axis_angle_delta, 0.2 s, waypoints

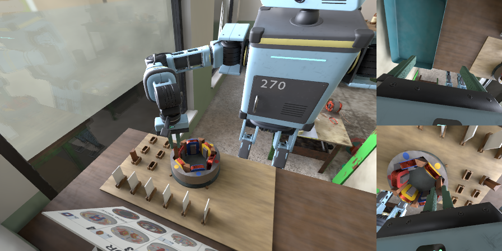R 439 -350 1009, -1 1 -100, 50 -87 -1, 14. L 530 371 1228, 0 0 -100, 0 -100 0, 110. Base. Camera 840 -101 1474, -71 -33 -63, -39 92 -5

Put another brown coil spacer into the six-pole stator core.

right position: 0.0 0.0 -2.5; gripper: 0.8
left position: 0.0 0.0 0.0
base: 0.0 0.0 0.0
